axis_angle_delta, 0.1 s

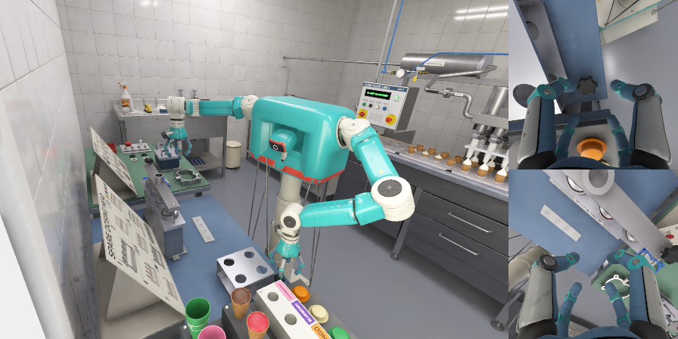R 422 -330 330, 1 0 -100, -33 -95 -1, 56, tips 0 -35 123, 35 0 123, 0 34 123, -34 0 123. L 350 265 75, -1 0 -100, -92 -38 1, 67, tips 0 41 123, 40 0 123, 0 -40 123, -40 0 123. Base. Camera 951 640 736, -67 -63 -39, -71 70 8

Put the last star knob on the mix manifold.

right position: 0.0 0.0 0.0; gripper: 5.5; thumb: 0.0 0.0 0.0; index: 0.0 0.0 0.0; middle: 0.0 0.0 0.0; ring: -0.1 0.0 0.0
left position: 0.1 0.1 -2.1; rotation: 0.22 -0.98 0.03 0.2; index: 0.0 0.0 0.0; middle: 0.0 0.0 0.0; ring: 0.0 0.0 0.0
base: 0.0 0.0 0.0
